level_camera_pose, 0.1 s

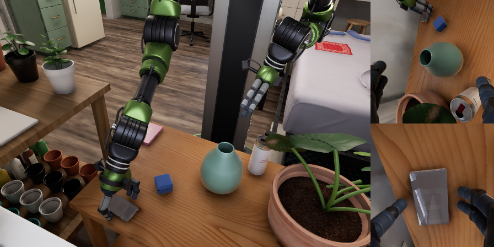R -163 624 420, 0 100 0, 53 0 85, 73, tips 0 -46 145, 12 44 147, -12 44 147. L 199 398 601, -49 71 -51, 21 66 72, 126, tips 0 75 145, 12 -74 147, -12 -74 147. Camera 1265, 2 61 80, 100 -4 0
R459656355500600500553500585073t500500500i500500500m500500500 L550600400451571449521566572126t500500500i500500500m500500500

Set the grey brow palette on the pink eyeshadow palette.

R459657355500600500553500585073
